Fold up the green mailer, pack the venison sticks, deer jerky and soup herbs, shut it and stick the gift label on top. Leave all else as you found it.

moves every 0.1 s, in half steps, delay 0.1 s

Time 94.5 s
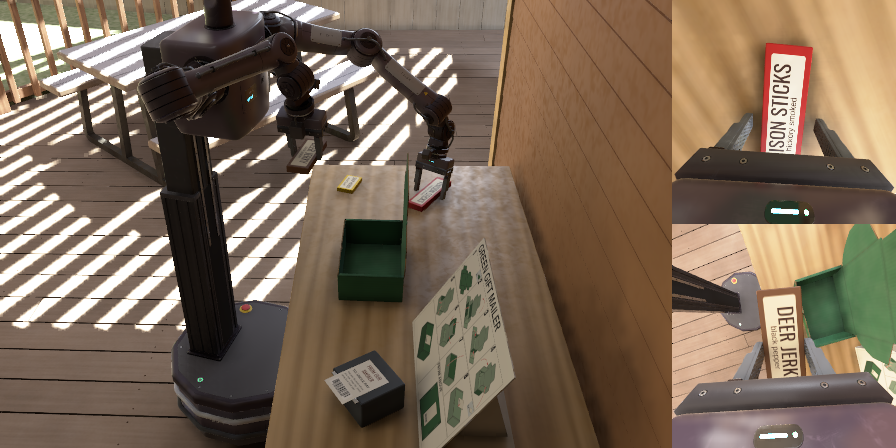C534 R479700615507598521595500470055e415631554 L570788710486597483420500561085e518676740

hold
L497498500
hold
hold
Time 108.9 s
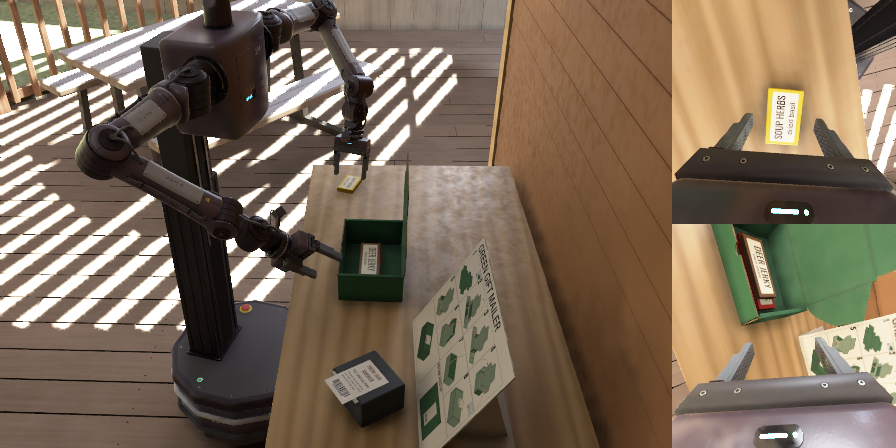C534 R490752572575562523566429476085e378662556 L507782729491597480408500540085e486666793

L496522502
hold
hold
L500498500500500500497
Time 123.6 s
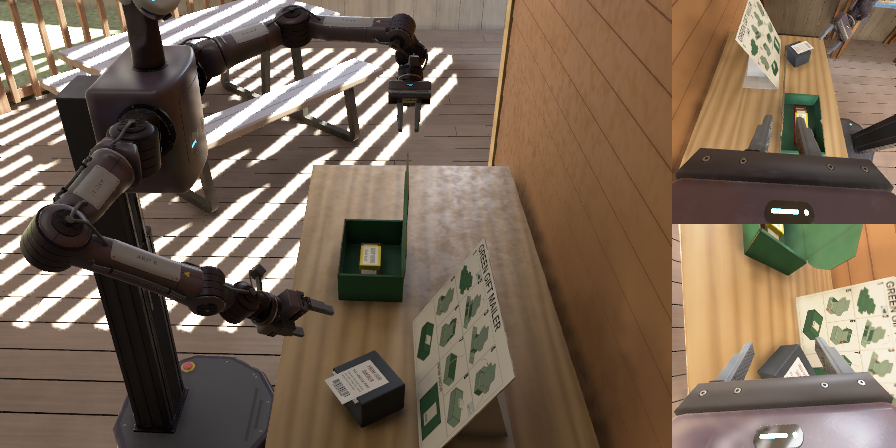C534 R485752524567562540570429493085e379662480 L544699644492565424401500510031e469645698

R582476545 L495558509500498500500
R582474548 L497556510
R581474547 L495532506
R579474546
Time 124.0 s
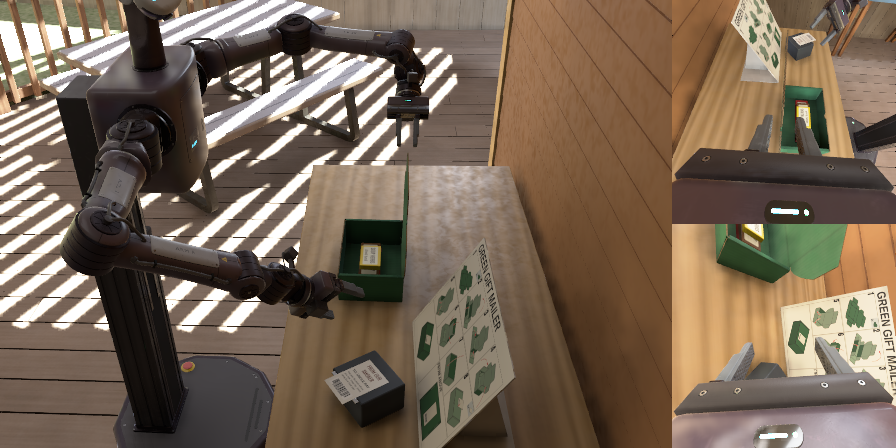C534 R503747533567562541570429493085e395663479 L543711646492565424400500510031e469651700

R578474544
R578474544 L494498500
R580474544
R580474544
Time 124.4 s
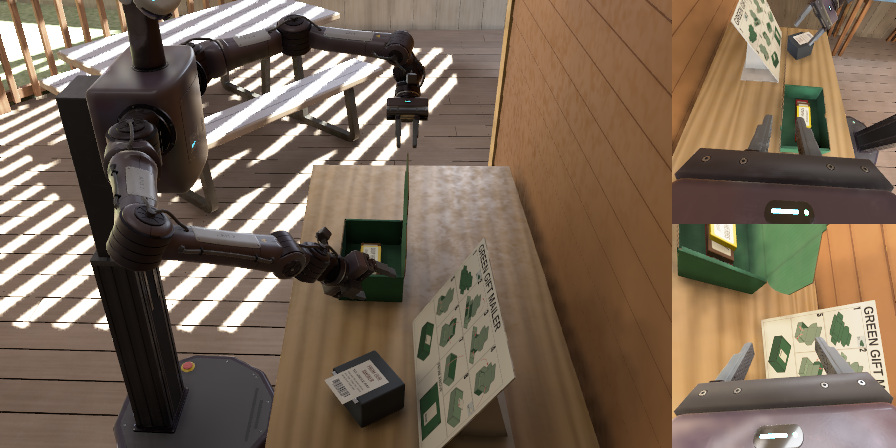C534 R521742543567562541570429493085e413663481 L543711646493565424400500510031e469652701

R579474546
R579474546500498500500
R578472544
R572476539 L494498500
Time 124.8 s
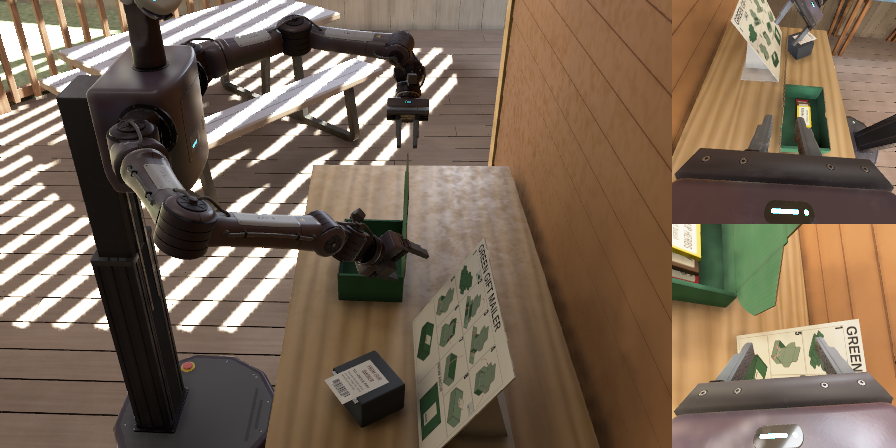C534 R540736553566562541570429494085e430663488 L543711646493565424400500510031e469652701

R543484526
hold
hold
R495498496
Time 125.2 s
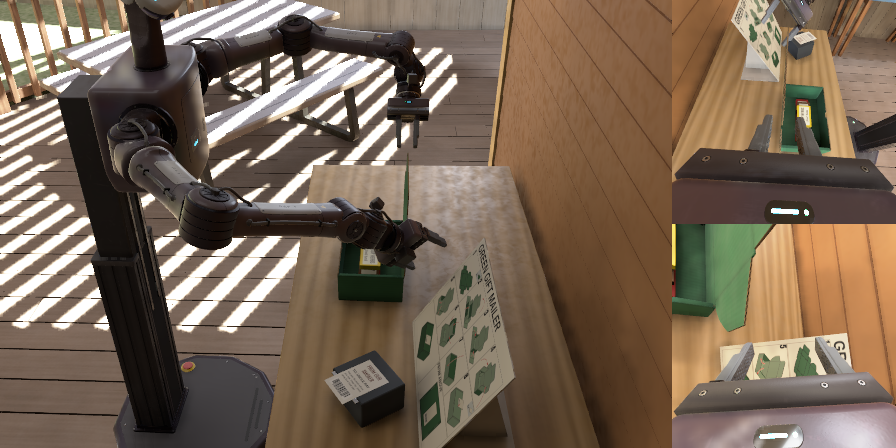C534 R548734558566562541570429493085e439663494 L543711646493565424400500510031e469652701

hold
hold
R499502502 L496502499
R500502500 L494502498
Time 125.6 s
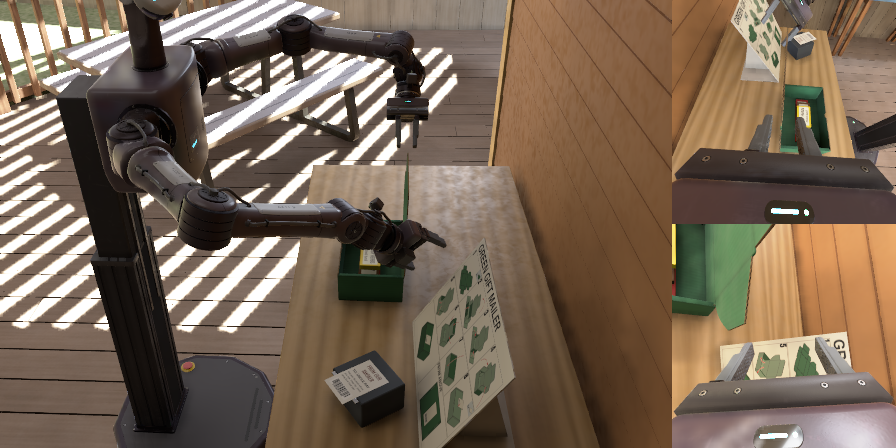C534 R548734557567562541570429493085e439663494 L543711646493565424400500510031e469652701

hold
hold
hold
L495518472499498502500
L497538445497498503500
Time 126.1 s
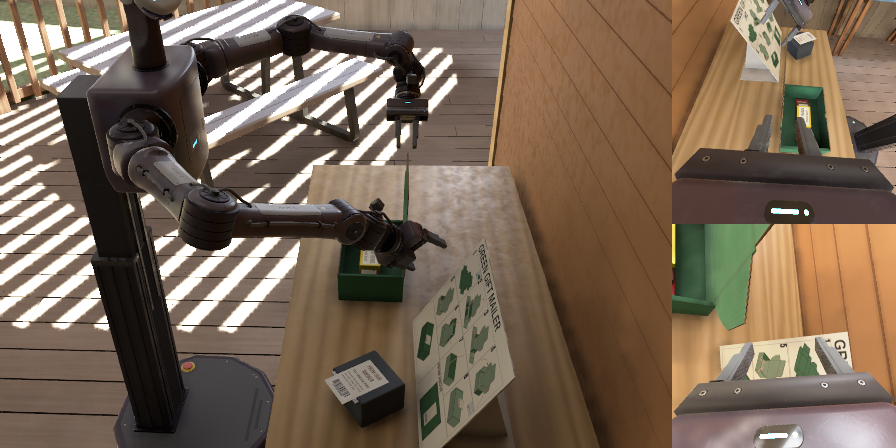C534 R548734557566562541570429494085e439663494 L543711646493565424400500510031e469652701

L494544442
L493534455
L493518474500500500500
R496496502 L494504492
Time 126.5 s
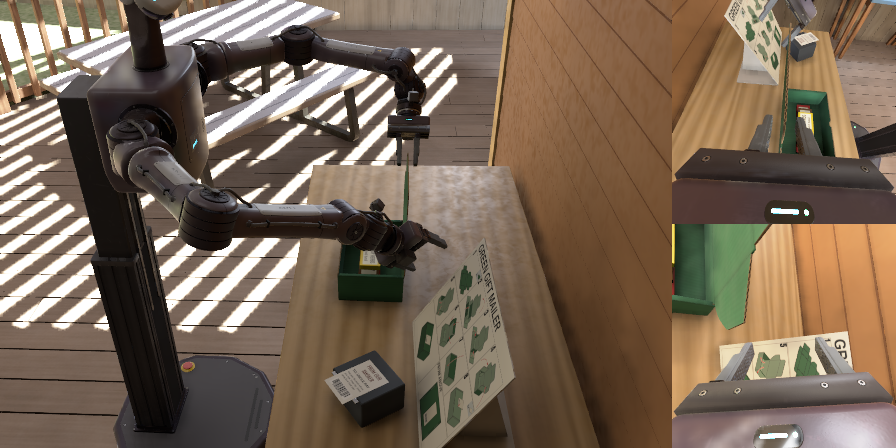C534 R548735557566562541570429493085e439663494 L543720635492564424400499509031e470659699

hold
L495498503500500500469
hold
hold
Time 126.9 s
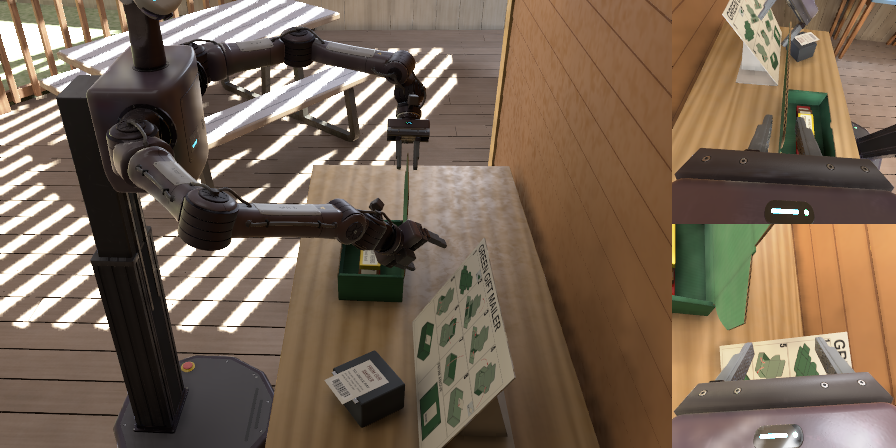C534 R548734557567562541570429493085e439663494 L543721634492564424400498509031e471659698

L496498499
hold
hold
hold
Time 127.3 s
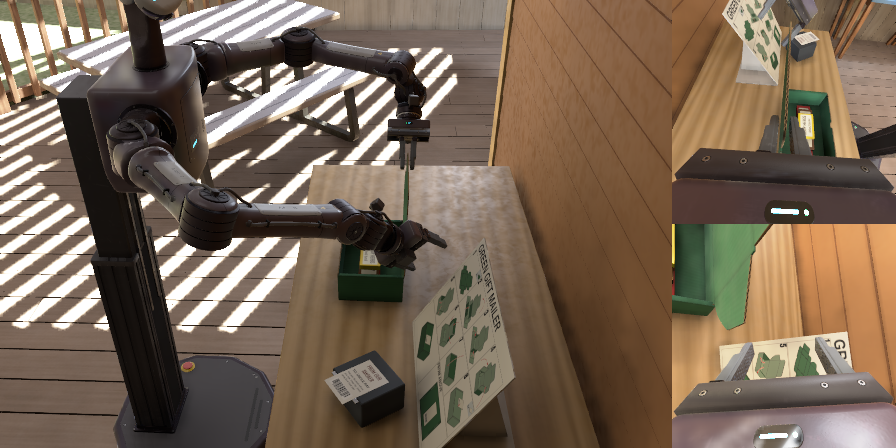C534 R548734557567562541570429493085e439663494 L543721634492564424400498509007e471659698

hold
L493500499500500497500
L483502501499500486500
L472502502498500472500
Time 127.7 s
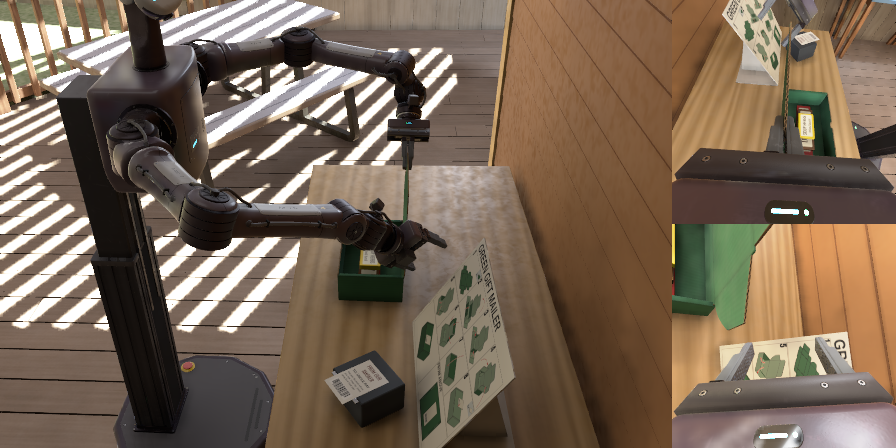C534 R548734557567562541570429493085e439663494 L543721634492564424400499509002e470660699

L471502504496498465500
L472504505497498463500
L476504503497500463500
L477504502495500462500
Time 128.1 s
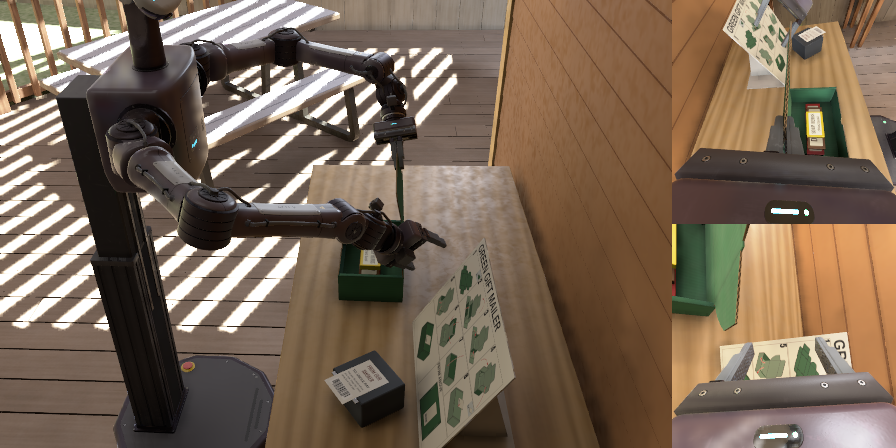C534 R548734557567562541570429494085e439663494 L537721634508563422403523509002e459666715

L477506502495500462500
L477506502495500462500
L480508502495500462500
L483508501495500462500
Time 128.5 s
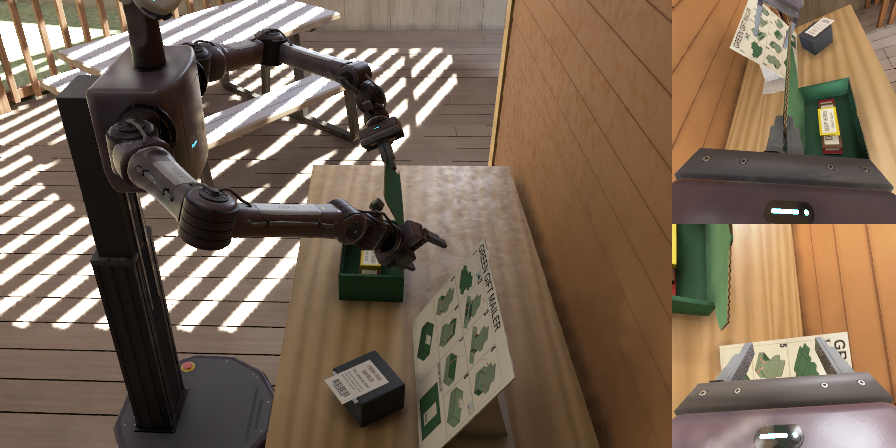C534 R548734557567562541570429493085e439663494 L532722635524556421413548508002e448669725

L484508500495500462500
L484508500495500462500
L487510500495500462500
L490510499495500462500
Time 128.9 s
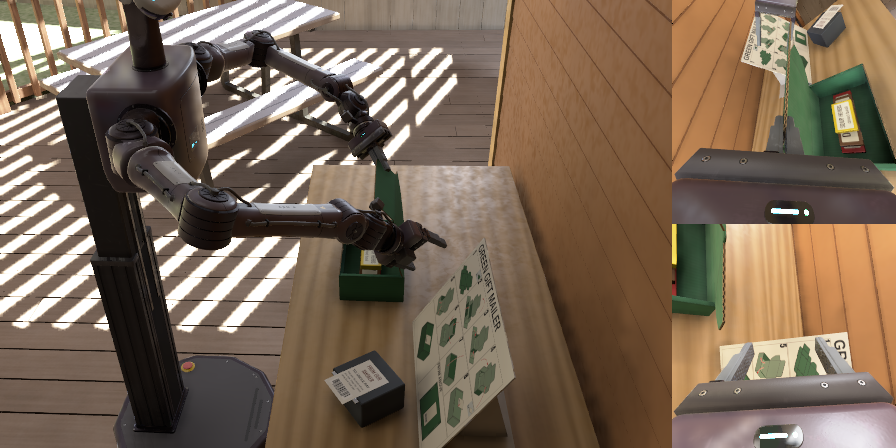C534 R548734557567562541570429494085e439663494 L529724635538546420429571506002e439672731

L491510498497500463500
L493510499497500463500
L493510499497500463500
L493510499497500463500
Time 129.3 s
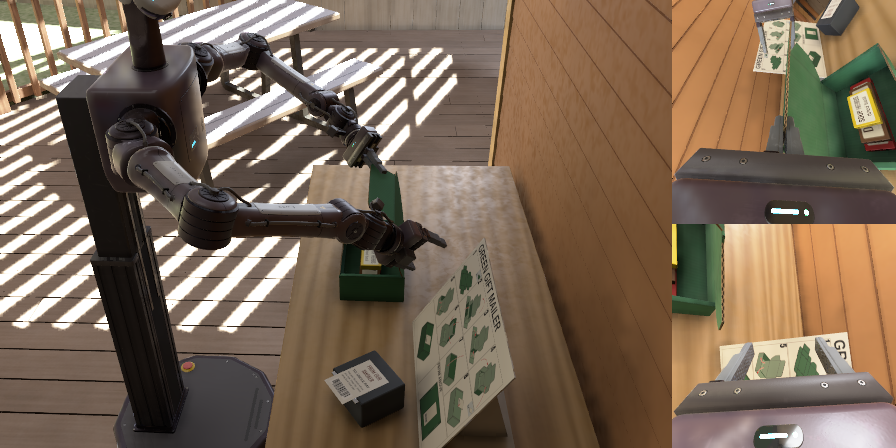C534 R548734557567562541570429494085e439663494 L527726635549531419452587504002e434675733

L496510499497500463500e508520491
L498510499497500463500
L498510499497500463500
L496510499495500462500
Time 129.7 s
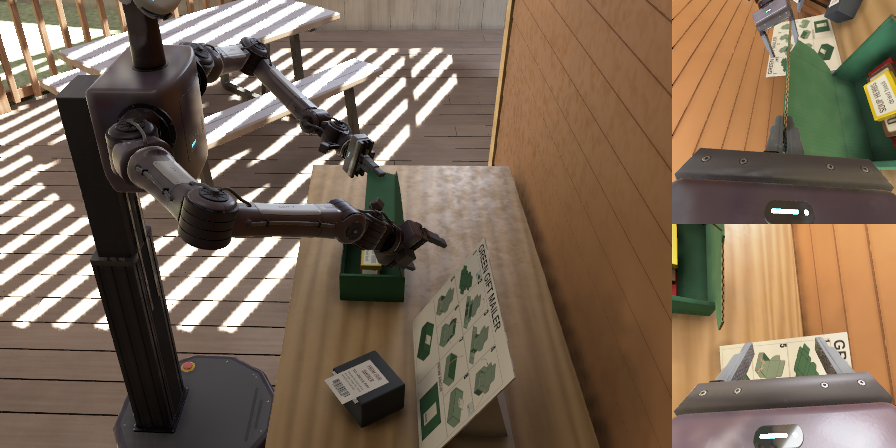C534 R548734557567562541570429493085e439663494 L526728635556515418477597502002e434678732

L496510499497500463500
L498510499497500463500
L501510498497500463500
L498510499497500463500
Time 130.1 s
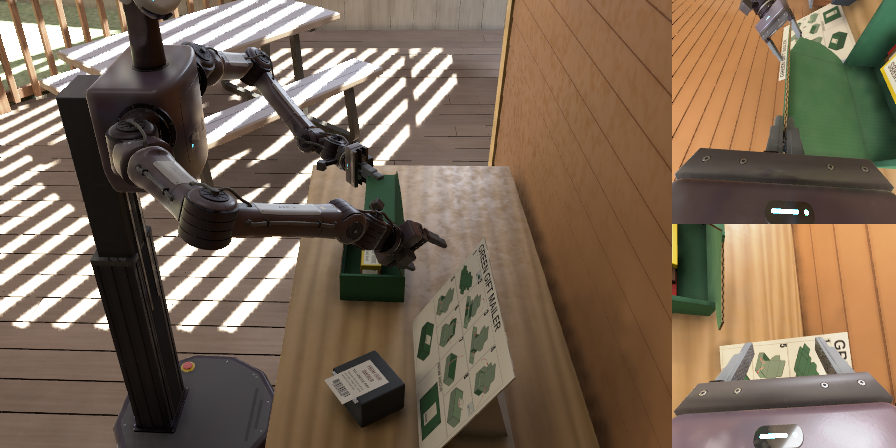C534 R548734557567562541570429494085e439663494 L526730635557497418504600500002e435686728

L498510499496500465500
L500508500496500468500
L501500498500498494500
L501490498502498523500
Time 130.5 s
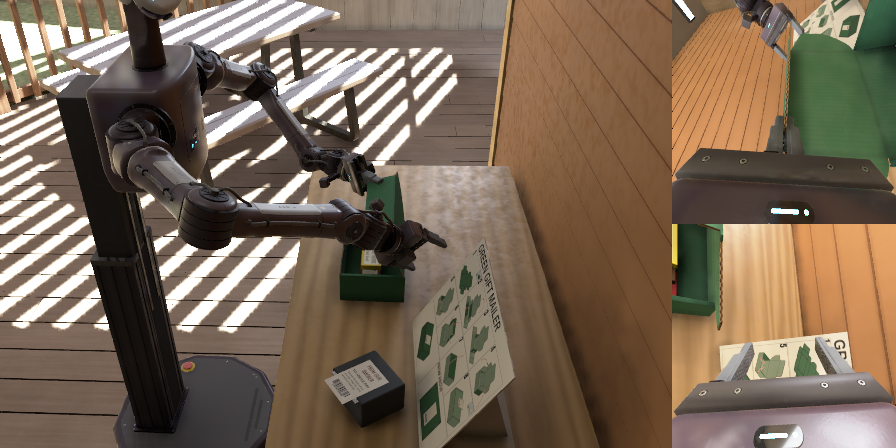C534 R548734557567562541570429493085e439663494 L526733635554480418530595497002e438695722

L500486500503500534500
L500486500502500535500
L500486500502500535500e500460518
L500488500503502534500
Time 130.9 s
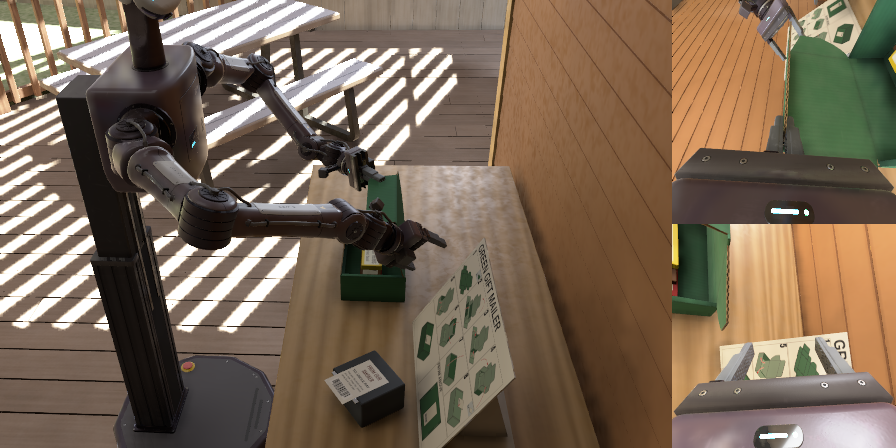C534 R548734557567562541570429494085e439663494 L527731635557494418509600499002e436688727

L503488500503502534500
L506488500502502535500
L508488499502500535500
L510488498502500535500
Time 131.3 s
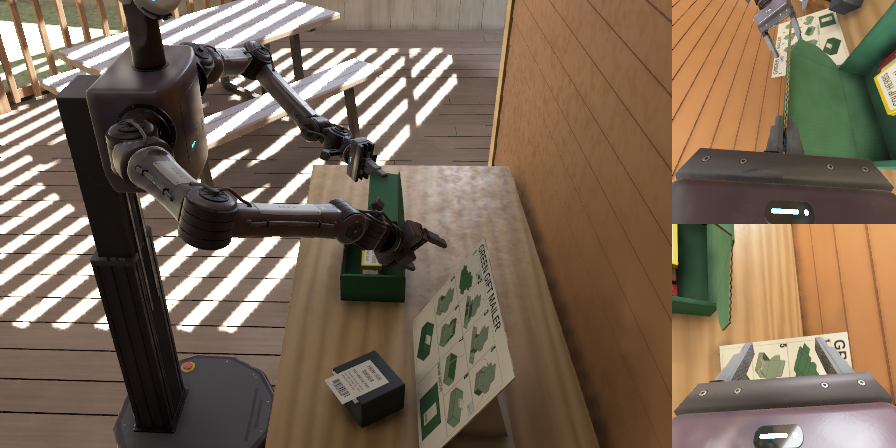C534 R548734557567562541570429493085e439663494 L528728635556512418481598502002e435680731

L511488499502500535500
L511488499502500535500
L511490499503500534500
L511490499503500534528
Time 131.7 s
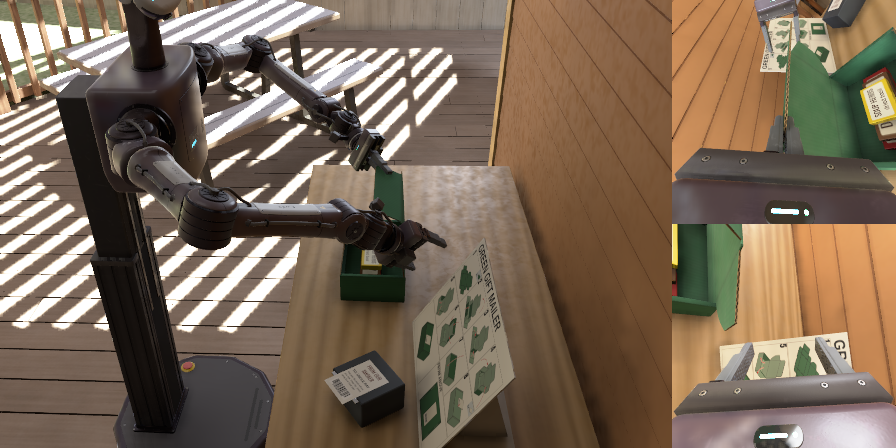C534 R548734557567562541570429493085e439663494 L531725635550529419455589504002e437675731

L506494500500500521500
hold
hold
hold
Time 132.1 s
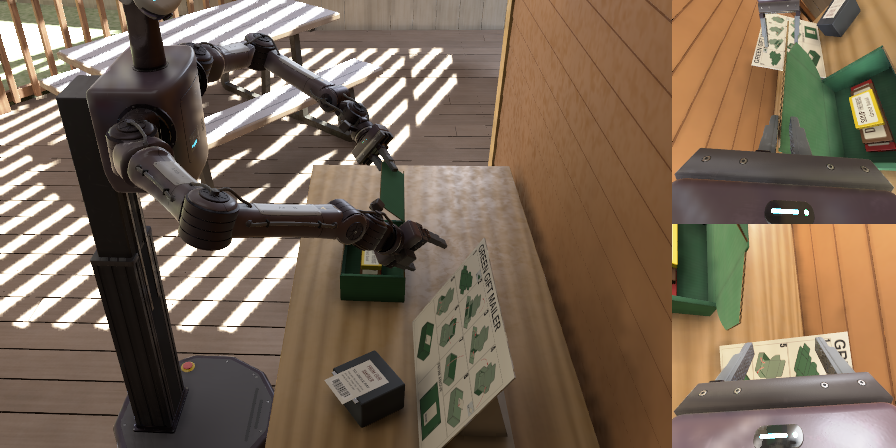C534 R548734557566562541570429493085e439663494 L533725635545538419441580505022e439674730

hold
L495494506
L480482536
L472472568503498500540
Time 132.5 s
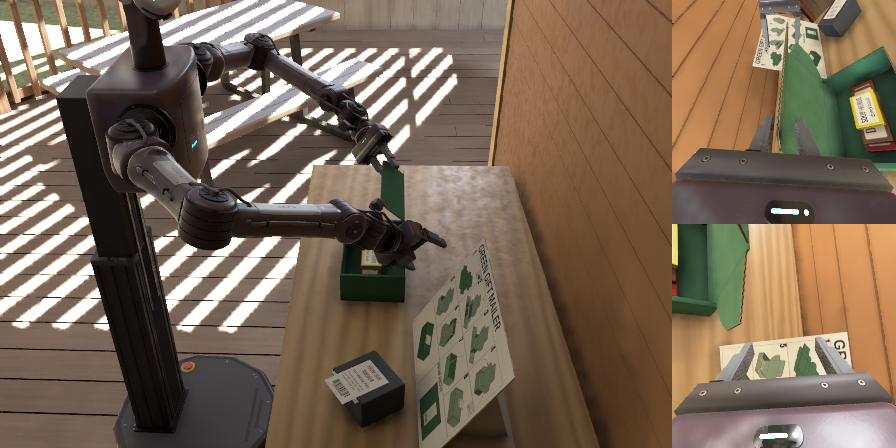C534 R548734557567562541570429493085e439663494 L533724635545537419441581505030e439674731

L500484581509492505540
L539504575515484507540
L571518568519480508540
L587526565521478510540
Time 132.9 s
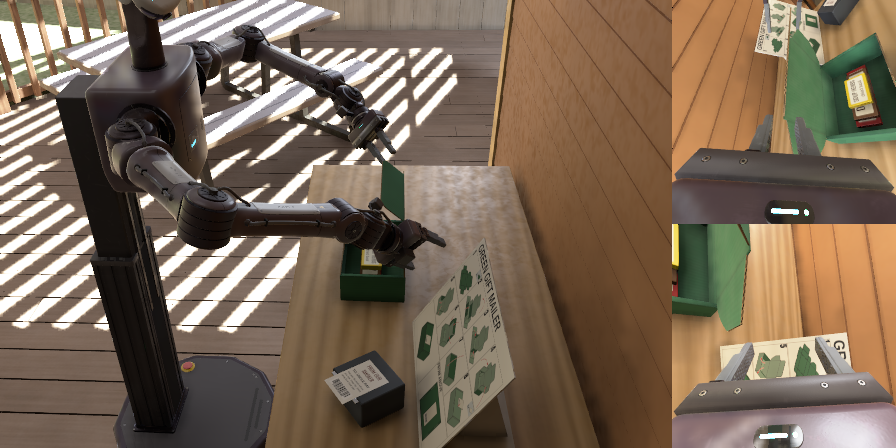C534 R548734558567562541570429494085e439663494 L534722651549544425439579506036e432669734

L589528565522476511535e556498471
Re506494505 L580530560522476511500e557498467
L556534526516482509500e554508464
L529544488509488505500e543512468
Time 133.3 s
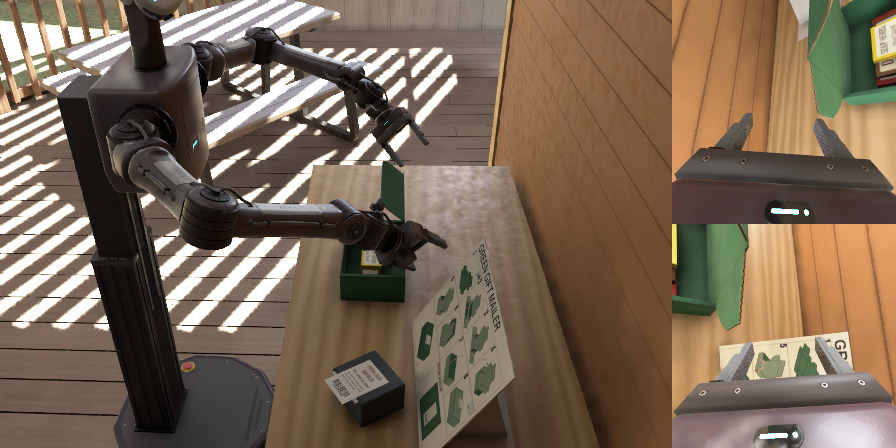C534 R548735557566562541570429493085e439663494 L553728665556558442432573507085e442669729

L511530481e529512478
L502508491503498500500
hold
hold
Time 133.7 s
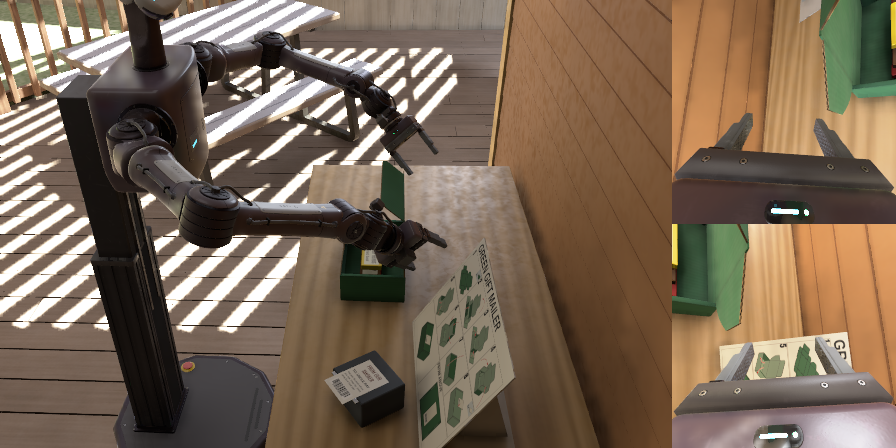C534 R548734557567562541570429493085e439662494 L558734663558562447429571506085e447671725

hold
hold
hold
L498496499
hold
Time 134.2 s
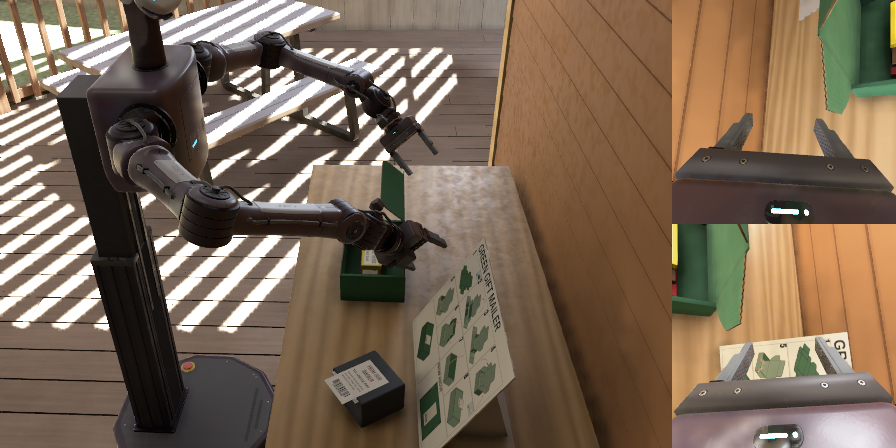C534 R548734557567562541570429494085e440662494 L558735664558562447429571506085e448671725

hold
hold
R497498510 L497498495
R497498519 L496498489
R496498523 L495500488501500498500
